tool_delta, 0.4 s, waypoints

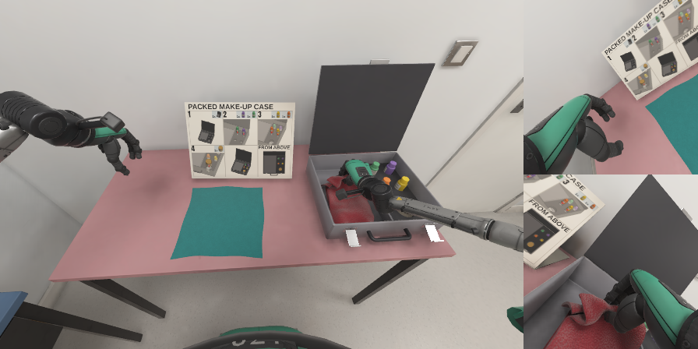R 303 535 516, -1 84 54, -5 -54 84, 6, tips 7 27 124, 20 47 124, 1 50 127, -13 50 123, -28 49 109. L -345 352 385, 0 100 0, 5 0 -100, 45, tips 15 -17 124, 23 -77 125, 6 -76 125, -10 -41 65, -22 -39 59. Base. Head -3 44. Camera 614, 0 72 70, 100 0 0

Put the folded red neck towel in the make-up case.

R500503506496499501494t511533488i499484492m503488493r501497499l500500500 L500500500500500500501t500500500r500500500l500500500 B500500500 E500500
